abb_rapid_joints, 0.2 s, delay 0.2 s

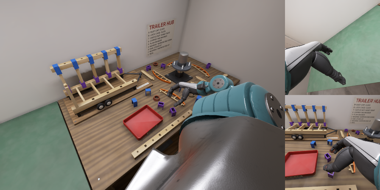R joints -47 25 63 116 88 -57 11, 236 -521 107, 38 50 -78, 78 -62 -1, 58, tips 15 11 124, 21 83 126, 4 83 125. L joints 51 75 -32 117 65 -77 35, 471 378 242, 0 0 -100, -100 0 0, 96, tips 15 12 123, 21 -106 124, 4 -106 125. Torso joints 363. Base. Head -54 44. Camera 98 -67 564, 42 -59 -69, -81 -58 0
T_ROB_R: MoveAbsJ [-47.0,24.8,62.9,116.2,87.6,-56.6,11.1], vmax, fine, tool0;
T_ROB_R: g_MoveTo 57.6;
T_ROB_R: Set_thumb [14.9,10.6,124.5];
T_ROB_R: Set_index [20.9,83.5,125.6];
T_ROB_R: Set_middle [3.7,82.9,125.1];
T_ROB_L: MoveAbsJ [50.9,74.6,-32.4,117.0,65.4,-77.4,35.4], vmax, fine, tool0;
T_ROB_L: g_MoveTo 96.0;
T_ROB_L: Set_thumb [15.2,12.0,123.1];
T_ROB_L: Set_index [21.2,-105.7,124.2];
T_ROB_L: Set_middle [4.1,-106.2,125.3];
Set_torso [362.8];
Set_base [0.0,0.0,0.0];
Set_head [-54.4,43.5];

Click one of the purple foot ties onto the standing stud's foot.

T_ROB_R: MoveAbsJ [-47.2,20.0,61.1,111.7,87.1,-54.8,0.6], vmax, fine, tool0;
T_ROB_R: g_MoveTo 58.0;
T_ROB_R: Set_thumb [15.0,10.3,124.5];
T_ROB_R: Set_index [20.9,83.7,125.7];
T_ROB_R: Set_middle [3.7,83.1,125.1];
Set_base [-0.3,-0.1,0.0];
